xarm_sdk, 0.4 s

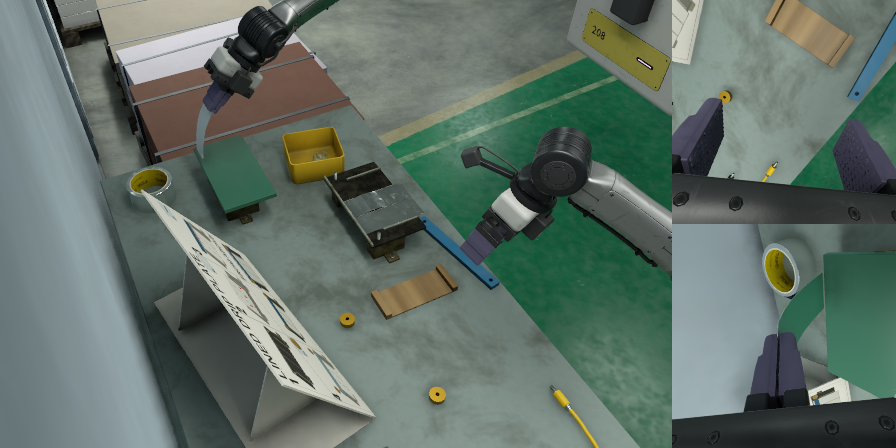R 815 -319 1059, 71 1 -71, -71 0 -71, 0. L 544 242 1081, 34 -20 -92, -89 -38 -25, 94. Base. Camera 1030 737 1806, -29 -63 -72, -90 43 -1
right.set_servo_cartesian([815.2, -318.5, 1059.2, -135.2, 0.1, -89.6])
right.set_gripper_position(0)
left.set_servo_cartesian([544.2, 242.1, 1081.2, -164.9, -18.0, -71.6])
left.set_gripper_position(850)
base.move(0.0, 0.0, 0.0)

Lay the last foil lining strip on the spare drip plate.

right.set_servo_cartesian([768.2, -269.4, 1068.3, -135.1, 0.0, -89.6])
left.set_servo_cartesian([543.8, 242.2, 1081.0, -165.0, -18.0, -71.6])
base.move(0.0, 0.1, 0.0)
